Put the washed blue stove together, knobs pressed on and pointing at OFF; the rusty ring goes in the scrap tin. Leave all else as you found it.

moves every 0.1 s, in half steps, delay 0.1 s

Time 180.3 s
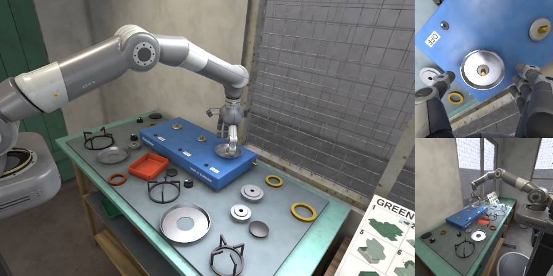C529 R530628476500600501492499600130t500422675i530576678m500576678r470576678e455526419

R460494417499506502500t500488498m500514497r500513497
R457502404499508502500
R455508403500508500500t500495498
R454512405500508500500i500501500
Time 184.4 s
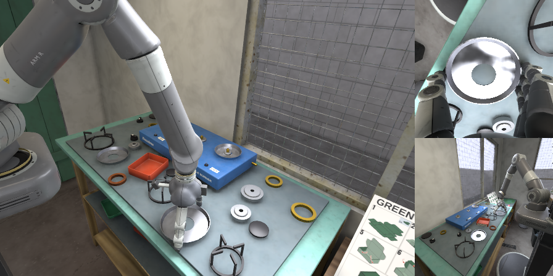C529 R490655392500600502516498599152t500405674i530587679m500592677r470587679e448497379

Ri500496499r500497499
Rm500501500r500497500
Ri500496500r500496500
Ri500501500r500495500
hold
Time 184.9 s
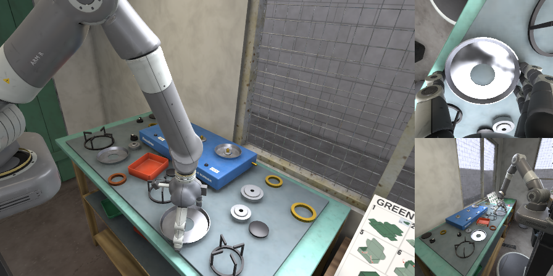C529 R490655392500600502516498599152t500403673i530582678m500593677r470582678e448497379

Rt500509504i500497501m500497501r500500501
Rt500515506i500493501m500494502r500498501
Rt500519508i500490502m500491503r500494502
Rt500518507m500492503r500490503
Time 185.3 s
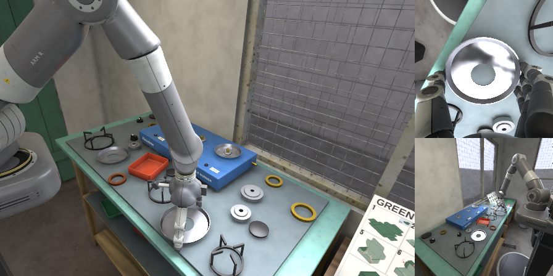C529 R490655392500600501516499599152t500406675i530583678m500591678r470583678e448497379

R499498502t500517506i500489503
R499486502
R499468502500502500500r500490502
R498438506
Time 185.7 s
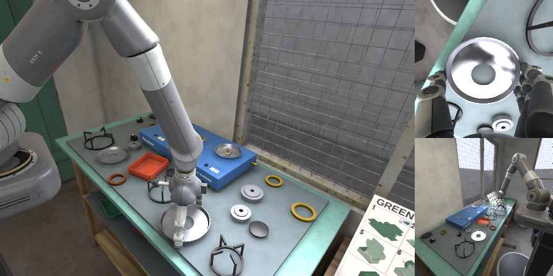C529 R490653392500600501516499599152t500406675i530583678m500590678r470583678e447496379

R497414518500504500500
R495410538499510502500
R491420562501518503500
R488442584502524501500
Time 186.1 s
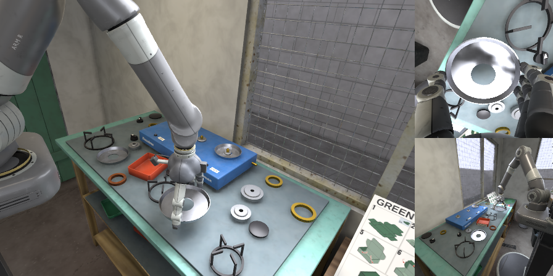C529 R489635398500600501522499598152t500406675i530582678m500590678r470582678e435487380

R486466597500526500500
R486484605499526502500
R487494607499528502500
R485498606500530500500
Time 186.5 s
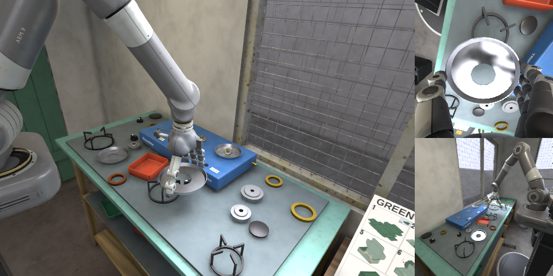C529 R486628420500600501541499591152t500407675i530582678m500590678r470582678e429483390

R484496608501528498500
R484496608503528499500t500515506
R485498606502528501500
R485498606500528500500
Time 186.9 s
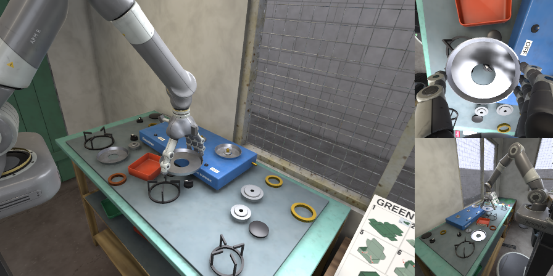C529 R483627444500600501561499579152t500406675i530582678m500590678r470582678e427486403

R484496608501528498500
R484496608501528498500
R485498606500528500500
R485498606502528501500
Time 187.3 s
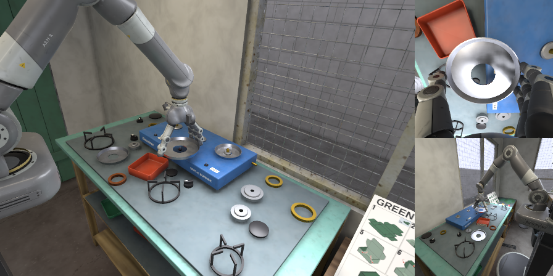C529 R480627468501600500577499564152t500406675i530582678m500589678r470582678e425491416

R484496608503528499500
R485496606501528498500
R483498605501528498500
R485498606500530500500
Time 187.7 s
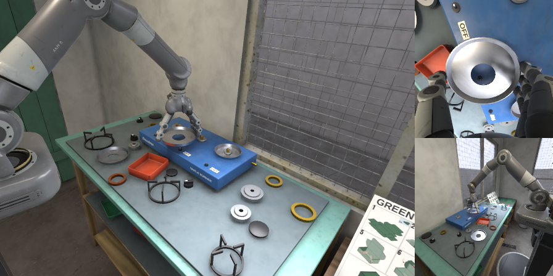C529 R476626492501600500589499545152t500406675i530582678m500589678r470582678e423499430

R485496606500530500500
R484496608503528499500
R485498606503528499500t500515505i500489502r500490502
R484502603501526498500
